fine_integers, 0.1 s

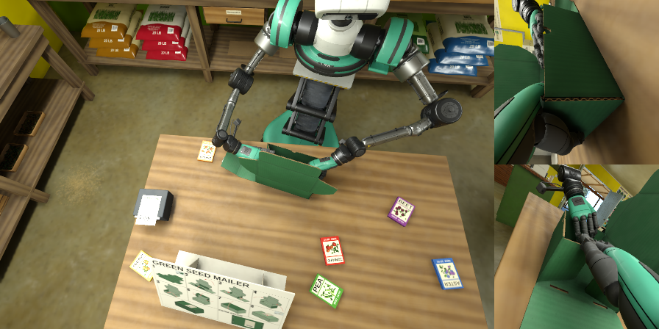R 545 -119 794, -7 47 -88, 12 88 46, 26, tips 49 106 74, 26 141 100, 4 153 102, -17 145 97, -40 122 86. L 568 105 806, 64 4 -77, -16 98 -8, 4, tips 8 -34 124, 21 -52 123, 4 -55 124, -12 -57 121, -28 -60 109. Base. Camera 975 15 1778, -36 -18 -91, -37 93 -4
54453,-11885,79381,-1444,-29473,-7353,2620,4935,10587,7405,2613,14079,10042,425,15335,10189,-1731,14457,9730,-3977,12151,8634,56754,10481,80592,-2275,24320,-266,436,840,-3384,12423,2072,-5155,12322,440,-5485,12379,-1226,-5728,12087,-2758,-6031,10890,0,0,0

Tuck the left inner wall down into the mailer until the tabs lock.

54499,-11918,78154,-1526,-29227,-7072,2730,4944,10540,7498,2635,14343,9691,413,15269,10199,-1724,14456,9733,-3990,11854,8929,57191,10550,80103,-1438,24040,-1350,45,1749,-5913,11521,2063,-4580,12124,385,-5205,12288,-1215,-5585,12022,-2764,-6024,10888,-2,-20,-8
